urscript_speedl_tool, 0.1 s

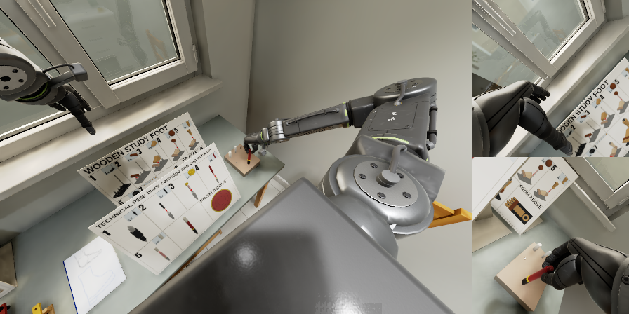R 64 568 427, 0 100 -1, -76 1 64, 4, tips 11 29 104, 20 47 105, 5 44 104, -8 35 47, -18 34 43. L -362 264 296, 0 100 0, 59 0 -81, 81, tips 13 10 103, 18 -89 104, 3 -90 105, -11 -90 102, -24 -88 86. Base. Head -36 55. Camera 706, 0 82 57, 100 0 0

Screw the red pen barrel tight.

speedl(in_tool([0.001, -0.008, 0.002, 0.03, 0.01, 1.77]), a=5) # right
rq_move(255) # right
set_thumb([0.000, 0.000, 0.000]) # right
set_index([0.000, 0.000, 0.000]) # right
set_middle([0.000, 0.000, 0.000]) # right
set_ring([0.000, 0.000, 0.000]) # right
set_little([0.000, 0.000, 0.000]) # right
speedl(in_tool([0.000, 0.000, 0.000, 0.00, 0.00, 0.00]), a=5) # left
rq_move(0) # left
set_thumb([0.000, 0.000, 0.000]) # left
set_index([0.000, 0.000, 0.000]) # left
set_middle([0.000, 0.000, 0.000]) # left
set_ring([0.000, 0.000, 0.000]) # left
set_little([0.000, 0.000, 0.000]) # left
set_base([0.000, 0.000, 0.00])
set_head([0.00, 0.00])
